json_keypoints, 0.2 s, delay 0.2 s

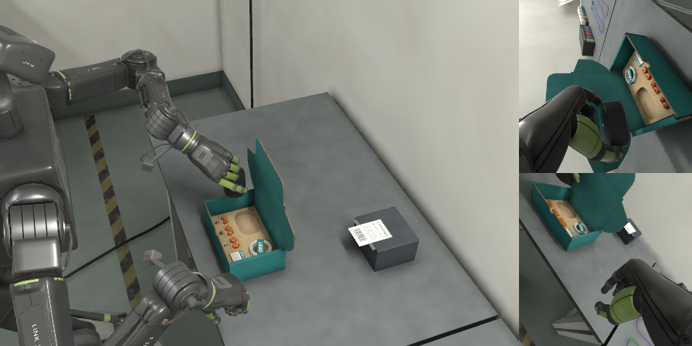R 348 -369 133, 0 0 -100, 90 44 0, 7, tips 15 31 124, 15 62 125, 6 44 74, -10 40 66, -21 39 59. L 475 -15 149, 64 18 -74, -26 96 0, 51, tips 15 -2 124, 15 -91 125, 6 -45 63, -10 -42 56, -22 -42 51. Base. Camera 194 -1085 1165, 23 71 -67, 95 -31 0
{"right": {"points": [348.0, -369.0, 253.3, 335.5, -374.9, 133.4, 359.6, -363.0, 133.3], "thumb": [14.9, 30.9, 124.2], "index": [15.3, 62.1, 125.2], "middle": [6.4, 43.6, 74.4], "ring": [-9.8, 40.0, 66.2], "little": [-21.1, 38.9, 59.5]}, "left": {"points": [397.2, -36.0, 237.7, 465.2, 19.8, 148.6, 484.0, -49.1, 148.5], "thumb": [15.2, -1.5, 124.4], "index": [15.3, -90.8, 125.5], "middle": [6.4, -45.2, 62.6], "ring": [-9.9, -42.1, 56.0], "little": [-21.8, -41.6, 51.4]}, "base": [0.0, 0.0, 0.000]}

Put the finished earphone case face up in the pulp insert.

{"right": {"points": [348.0, -368.7, 253.4, 335.6, -374.5, 133.4, 359.5, -362.7, 133.3], "thumb": [14.8, 30.5, 124.2], "index": [15.2, 62.0, 125.2], "middle": [6.3, 43.6, 74.5], "ring": [-10.0, 40.1, 65.9], "little": [-20.8, 38.9, 59.5]}, "left": {"points": [424.2, -92.3, 167.3, 480.6, -28.4, 78.3, 508.0, -77.5, 78.2], "thumb": [15.3, -10.1, 124.5], "index": [15.5, -83.1, 125.8], "middle": [6.4, -45.2, 62.5], "ring": [-10.0, -42.4, 55.7], "little": [-21.1, -40.7, 52.0]}, "base": [0.0, -0.1, 0.000]}
